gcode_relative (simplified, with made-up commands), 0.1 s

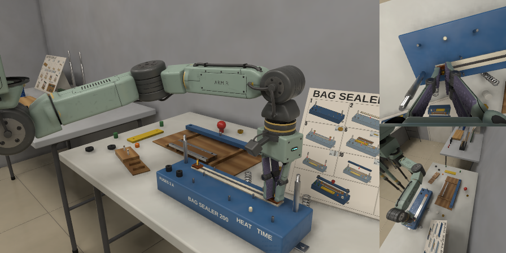R 622 -476 87, 0 0 -100, 23 97 0, 10. Base. Camera 83 -788 462, 64 70 -33, 73 -68 -4

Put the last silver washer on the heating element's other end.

G91 G1 X0.0 Y0.0 Z0.0 A0.0 B0.0 C0.0 S23.2
